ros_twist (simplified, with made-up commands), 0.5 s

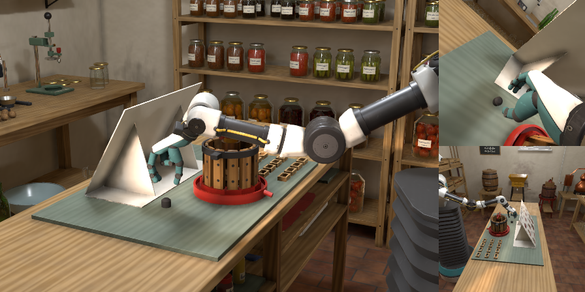R 697 -312 90, -1 0 -100, 93 -37 -1, 42, tips 15 18 124, 24 76 125, 6 75 125, -10 40 66, -22 40 59. Base. Camera 483 1191 639, 5 -96 -29, -100 -5 0

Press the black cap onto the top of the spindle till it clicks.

twist: {linear: {x: 0.002, y: 0.005, z: -0.009}, angular: {x: -0.01, y: 0.00, z: -0.03}}
gripper: {position: 0.042}
thumb: {thumb_x: 0.000, thumb_y: 0.000, thumb_z: 0.000}
index: {index_x: 0.000, index_y: 0.000, index_z: 0.000}
middle: {middle_x: 0.000, middle_y: 0.000, middle_z: 0.000}
ring: {ring_x: 0.000, ring_y: 0.000, ring_z: 0.000}
little: {little_x: 0.000, little_y: 0.000, little_z: 0.000}
cmd_vel: {linear: {x: 0.000, y: 0.000}, angular: {z: 0.000}}
